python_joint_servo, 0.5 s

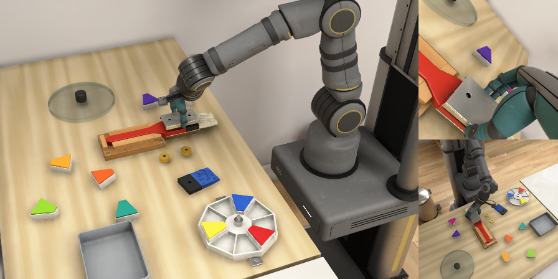R joints 2 4 -6 113 -41 65 101, 410 -154 49, -1 0 -100, -2 -100 0, 50, tips 13 7 104, 18 70 106, 3 70 105. Torso joints 349. Base. Camera 716 878 843, -27 -73 -63, -94 35 0
arm.servo_j([0.032, 0.067, -0.113, 1.976, -0.714, 1.127, 1.766])
arm.gripper.move(0.050)
arm.move_thumb(0.013, 0.007, 0.104)
arm.move_index(0.018, 0.070, 0.106)
arm.move_middle(0.003, 0.070, 0.105)
torso.move(0.349)
base.move(0.000, 0.000, 0.000)

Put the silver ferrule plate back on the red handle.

arm.servo_j([0.031, 0.083, -0.113, 2.001, -0.725, 1.096, 1.796])
arm.gripper.move(0.035)
arm.move_thumb(0.014, 0.028, 0.102)
arm.move_index(0.018, 0.056, 0.104)
arm.move_middle(0.004, 0.063, 0.104)
